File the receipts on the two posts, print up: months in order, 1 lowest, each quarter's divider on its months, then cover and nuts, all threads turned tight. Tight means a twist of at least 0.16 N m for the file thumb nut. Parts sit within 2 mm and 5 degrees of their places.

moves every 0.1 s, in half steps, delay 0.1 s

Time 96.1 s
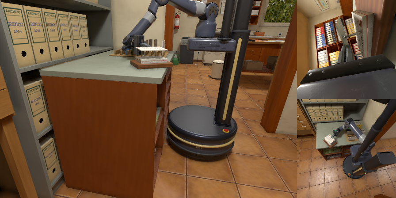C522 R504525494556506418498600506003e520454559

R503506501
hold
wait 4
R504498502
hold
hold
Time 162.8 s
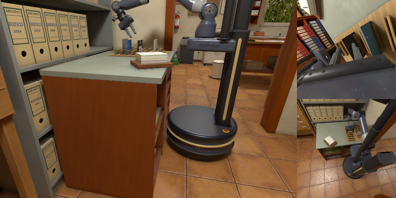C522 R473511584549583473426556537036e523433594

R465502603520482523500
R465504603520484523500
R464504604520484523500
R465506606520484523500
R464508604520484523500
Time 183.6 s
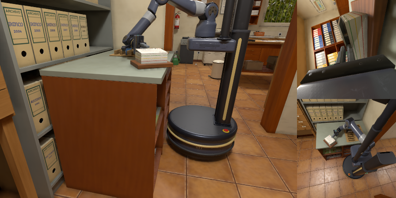C522 R503526497556511418496599510008e520452561

R495496519
R500496504
R506498494
R507498492
R505498493
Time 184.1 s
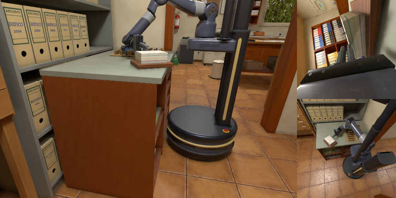C522 R503526498556511418496599510008e520452562

hold
R500496507
R497494518
R493496527507494508500
R491498536516488519528
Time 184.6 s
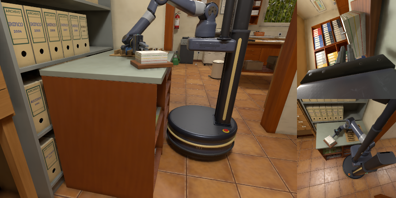C522 R502525500556512418495599511008e520452563

R486498552520482526500
R480496569523480528500
R474492582527478531500
R471490586527478531500
R469488590527478531500
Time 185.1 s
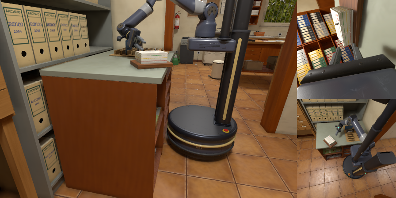C522 R495524520562546437464589529036e521441570

R469486590525478532500
R467482591525478532500
R467482591527478531500
R466482594527478531500
R466482594527478531500
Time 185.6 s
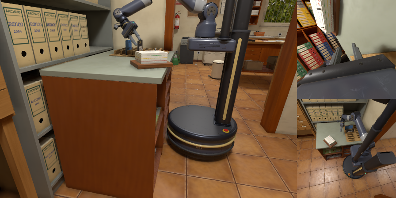C522 R484520545554576464434565537036e524431576

R465482592527478531500
R464482590527478531500
R464482590527478531500
R465482592525478532500
R464486593525478532500
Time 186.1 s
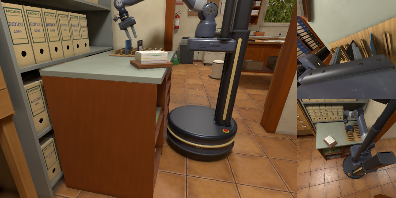C522 R475516567536593491414537534036e528423579

R463494588527478531500
R466498577527480531500
R473500562523482528500
R483500542518486519500
R491502524513490514500
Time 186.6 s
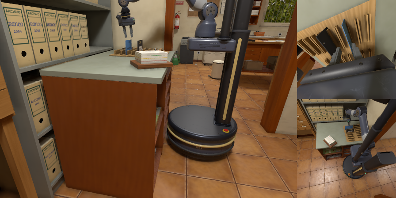C522 R465515588509598516403505522036e533415582

R495502512507494508500
R500502504502498503500
R503502501
hold
hold
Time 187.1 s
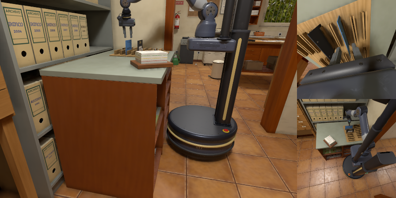C522 R464516590504598521402500519036e534414582

hold
R503516501500500500490
R503532501500500500482
R503532501
R503524501500500500488
R503516501
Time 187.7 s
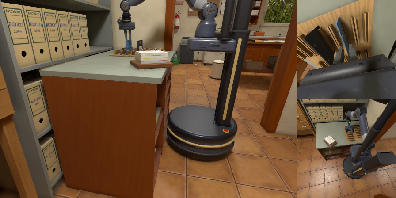C522 R464522590504598521402500519014e533416582

R503506501500500500488
R503500501
hold
hold
R503496501
R503484501
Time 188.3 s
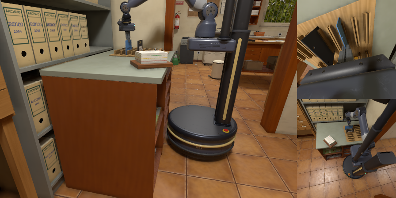C522 R464523590504598521402500519001e532418582

R503464501
R502436499
R503416498497502499500
R509406488493506492500
R514404473487510486500
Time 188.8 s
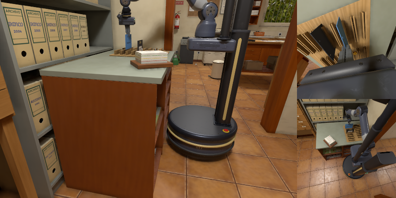C522 R464511589504598520402501519001e536412582

R524410454481514479500
R533422437478516474500
R539450424476518470500
R542474413475520468500
R542490409475520468500
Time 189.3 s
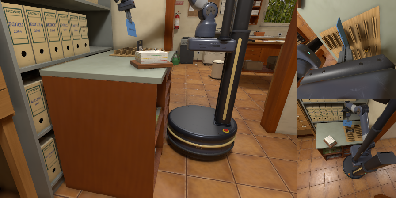C522 R472489573529596499409528531001e537411580

R543498408473520469500
R543508410473520469500
R542516409473520469500
R541530407473520469500
R539540412475520468500
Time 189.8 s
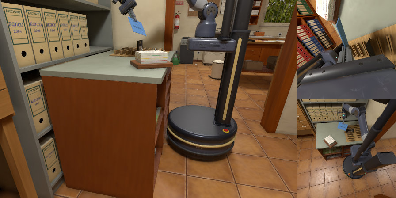C522 R482490550550582473426557536001e534416577

R539548412476520470500
R536552414475520473500
R536554414474520471500
R535554417476520470500
R535556417477520472500
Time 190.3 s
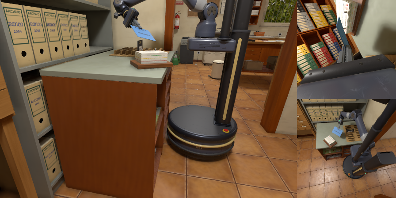C522 R493504524563554444455584530001e527428570

R535554417475520473500
R532554416475520473500
R531550422477520472500
R527544431477520472500
R521534444478518474500
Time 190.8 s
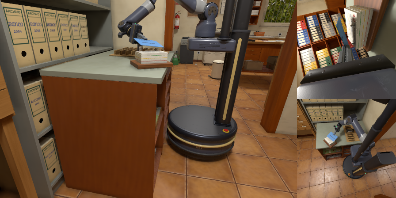C522 R501517504562526426480596518001e522441564

R516524463483514480500
R511514480487510486500
R507508492
R503506498
hold
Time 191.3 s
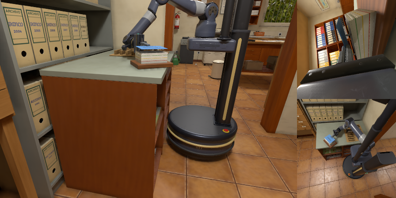C522 R504523494556505417498600505001e521452559

hold
hold
R503500501
R503502498
R503504498
R502506499
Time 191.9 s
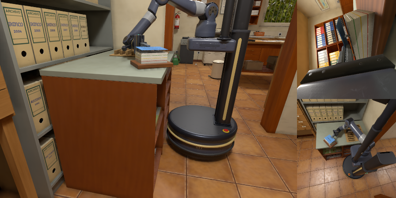C522 R505524494556506417498600505001e521453559

R503506501
R503506501
R503504501
hold
hold
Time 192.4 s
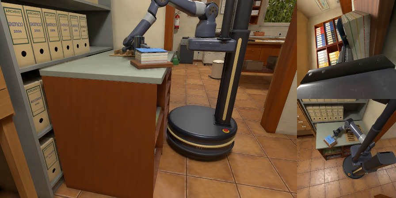C522 R505526494556506417498600505001e520454559

R501500502
R501500502500500500510
R501500502500500500507
hold
hold
R503502501
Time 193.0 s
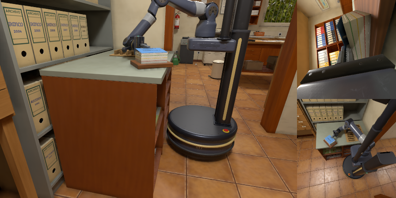C522 R505525494556505417498600505005e520455559

hold
R502500503
R501500509
R497500515
R493500525
R490500531
R494502522
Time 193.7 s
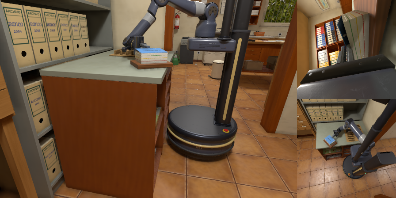C522 R504525496556505417498600505005e520455560

R500504504
R505502493
R507500492
R506498494
hold
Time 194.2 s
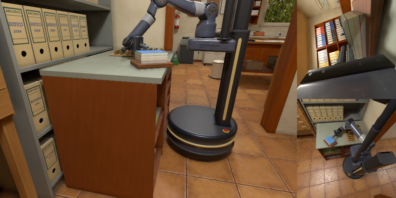C522 R503526498556505417498600505006e519455561

R500498504
R497496515501500502500
R497496527508494509500
R498496536516488519530
R497494550521484525500
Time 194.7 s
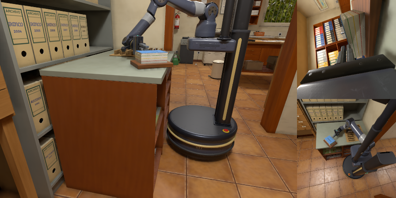C522 R502526501558512419493599509006e520451564

R497494567524480530500
R494488577527478531500
R493484583528478532500
R492482586528478532500
R490478587528478532500
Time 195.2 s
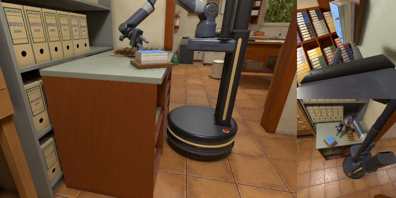C522 R500524519563543435466590526036e522439569

R488478588527478531500
R488476588525478532500
R488476588526478533500
R487474589528478532500
R486476587528478532500
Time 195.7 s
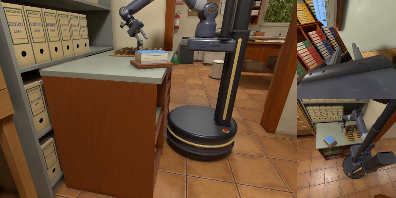C522 R496518542556574462435567535036e530422575

R486474587528478532500
R486474587528478532500
R484478588528480532500
R484492588527480531500
R485504585527478531500
